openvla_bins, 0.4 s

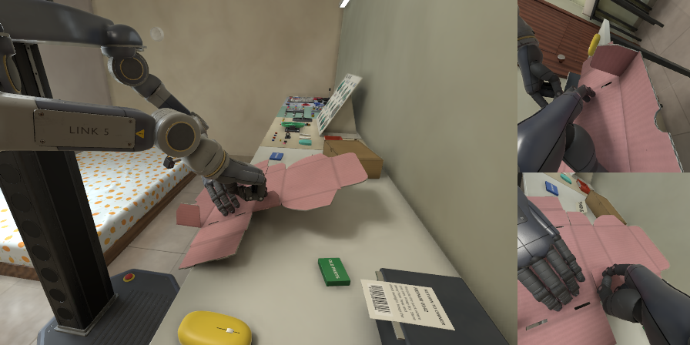R -28 75 560, 10 88 47, 80 -35 49, 0, tips 33 78 95, 29 110 122, 5 40 64, -10 37 58, -22 37 54. L -80 85 691, 51 82 27, -16 -22 96, 96, tips 14 37 105, 21 -130 107, 4 -130 109, -13 -131 105, -31 -125 83. Base. Camera 1149, 1 -92 -39

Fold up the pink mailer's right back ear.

116 113 118 151 131 146 0 128 128 128 128 128 128 128 128 128 128 128 128 128 128 128 128 128 128 128 128 128 255 128 128 128 128 128 128 128 128 128 128 128 128 128 128 128 128 128 128
